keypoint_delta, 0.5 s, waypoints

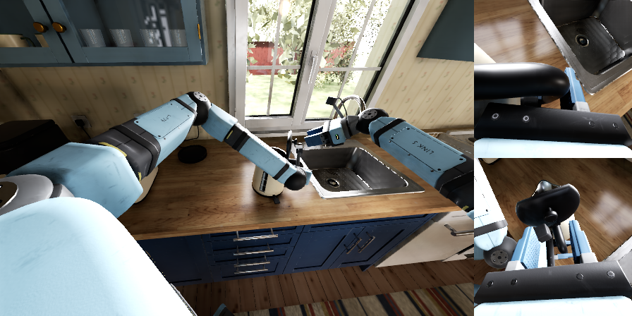R 270 286 509, -74 55 40, 48 0 88, 44. L 275 459 525, 45 45 77, 87 -3 -50, 25. Camera 591, 0 59 80, 100 0 0

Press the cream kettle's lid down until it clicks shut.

R499498497499500501499500501 L500495497474503514517500489
